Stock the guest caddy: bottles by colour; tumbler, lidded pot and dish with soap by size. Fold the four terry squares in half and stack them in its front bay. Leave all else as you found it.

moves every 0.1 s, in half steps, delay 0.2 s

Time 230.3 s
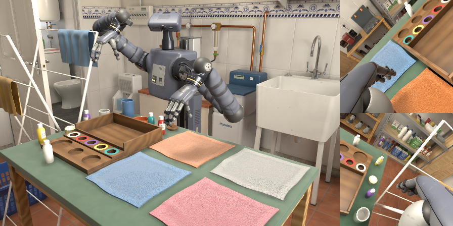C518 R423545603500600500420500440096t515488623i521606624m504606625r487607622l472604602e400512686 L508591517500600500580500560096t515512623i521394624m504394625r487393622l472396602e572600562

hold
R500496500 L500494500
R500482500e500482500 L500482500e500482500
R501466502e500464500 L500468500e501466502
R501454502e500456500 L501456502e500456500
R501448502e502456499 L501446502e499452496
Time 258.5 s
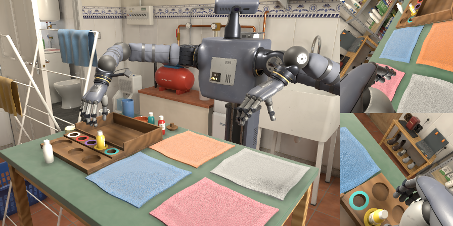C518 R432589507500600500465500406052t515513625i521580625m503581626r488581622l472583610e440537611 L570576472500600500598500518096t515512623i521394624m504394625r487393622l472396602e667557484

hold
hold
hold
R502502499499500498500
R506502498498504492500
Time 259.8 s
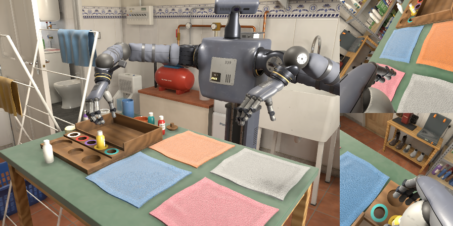C518 R442585504535593487448508415052t515513625i521580625m503581626r488581622l472583610e440537612 L570576472500600500598500518096t515512623i521394624m504394625r487393622l472396602e667557484

R528472482490538428500
R524466479491542424500e500512508
R515460478493546417500e501512510
R503454479495546408500e500518508
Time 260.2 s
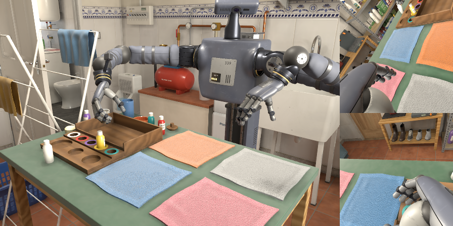C518 R450579499570563465436532430052t515513625i521580625m503581626r488581622l472583610e439541614 L570576472500600500598500518096t515512623i521394624m504394625r487393622l472396602e667557484

R489450480496548404500e501520510
R475448482497550400500e501518512
R462446483496548396500e501518512
R449446480492548397500e501514510
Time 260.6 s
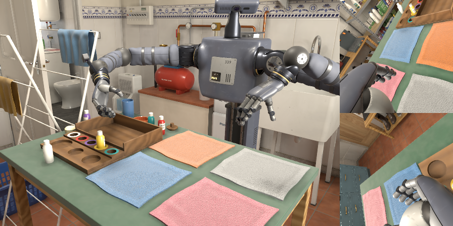C518 R450566493576506435452572450052t515513625i521580625m503581626r488581622l472583610e439544616 L570576472500600500598500518096t515512623i521394624m504394625r487393622l472396602e667557484

R439444472486548405500e500512500
R429444465480550416500e500514485
R420450461478552429500e500512475
R406462463479558435500e500508467
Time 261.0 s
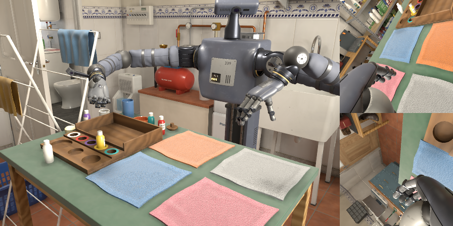C518 R436552487532456416498588453052t515513625i521580625m503581626r488581622l472583610e440548617 L570576472500600500598500518096t515512623i521394624m504394625r487393622l472396602e667557484

R387472470482560430500
R367482483482560416500
R359498497476558401500e504512451
R364512509472554392500e507522449
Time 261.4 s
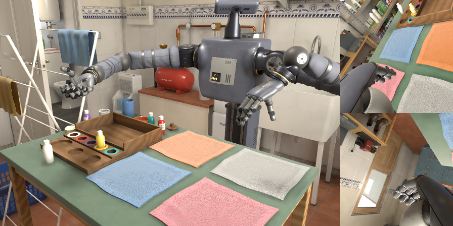C518 R415544480475443422516577438052t515513625i521580625m503581626r488581622l472583610e440550610 L570576472500600500598500518096t515512623i521394624m504394625r487393622l472396602e667557484

R378536515468550386500e509518448
R404556519466546385500e510514450
R432574518464544385500e513520453
R458586513464540385500e513518453
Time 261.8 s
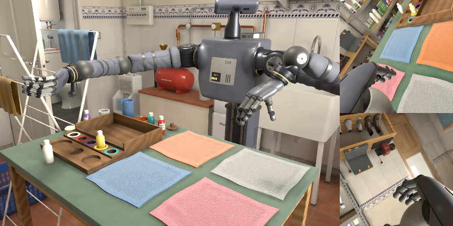C518 R380551483410488459536532412052t515513625i521580625m503581626r488581622l472583610e441552599 L569576472500600500598500518096t515512623i521394624m504394625r487393622l472396602e667557484

R484594508465540383500e515516453
R507590502470542384500
R525572500478542398500
R529550501485542419500
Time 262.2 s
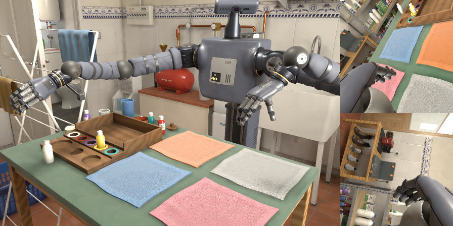C518 R373574487423562481511483402052t515513625i521580625m503581626r488581622l472583610e444556589 L569576472500600500598500518096t515512623i521394624m504394625r487393622l472396602e667557484

R528532503492538438500
R524520504498536451500
R520514507502534458500
R519510508504530466500
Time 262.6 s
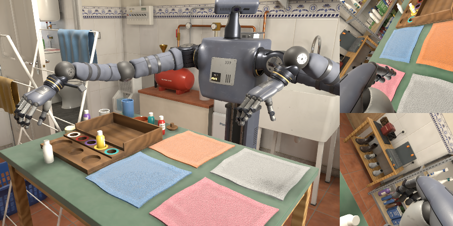C518 R381585487466594490469479407052t515513625i521580625m503581626r488581622l472583610e447556580 L570576472500600500598500518096t515512623i521394624m504394625r487393622l472396602e667557484

R516506506503526472500e510492477
R514506507502524477500e509498479
R512506507504520483500
R510502506503516487500
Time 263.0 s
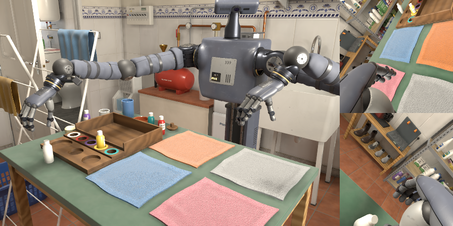C518 R385588489490599497445492417052t515513625i521580625m503581626r488581622l472583610e449553574 L570576472500600500598500518096t515512623i521394624m504394625r487393622l472396602e667557484

R507500502502512491500
R504500501502508493500
R502500501
hold
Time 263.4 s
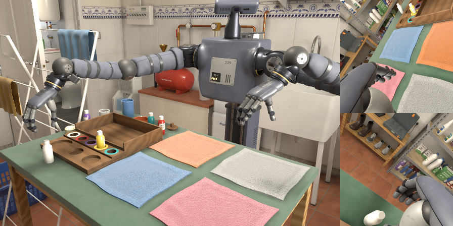C518 R388589490499600500435499424052t515513625i521580625m503581626r488581622l472583610e450553572 L570576472500600500598500518096t515512623i521394624m504394625r487393622l472396602e667557484

hold
R498502501
R500508500
R502516499
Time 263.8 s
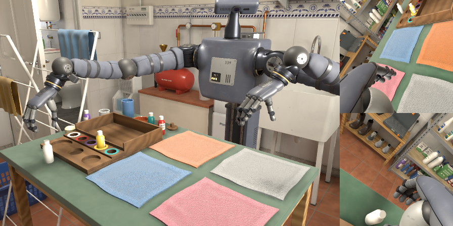C518 R388589490500600500435500424052t515513625i521580625m503581626r488581622l472583610e451552572 L570576472500600500598500518096t515512623i521394624m504394625r487393622l472396602e667557484

R500532500
R498546501
R500554500e505516503
R500552500e506516500
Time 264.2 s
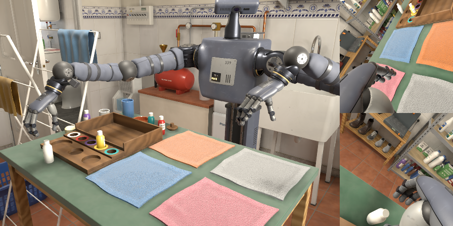C518 R388594490500600500435500424052t515513625i521580625m503581626r488581622l472583610e451554572 L570576472500600500598500518096t515512623i521394624m504394625r487393622l472396602e667557484

R501552502
R501550502
R499536498
R500524500
